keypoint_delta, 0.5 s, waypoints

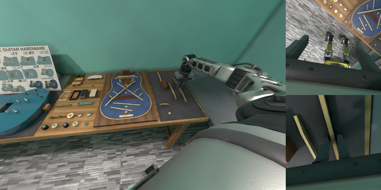R 272 474 538, 0 100 0, 100 0 10, 19. L -351 -5 197, 0 100 0, 86 0 51, 110. Base. Head -31 46. Camera 492, 0 72 69, 100 0 0

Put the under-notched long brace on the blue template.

R496492499519499503482499499 L500500500 B500500500 E500499
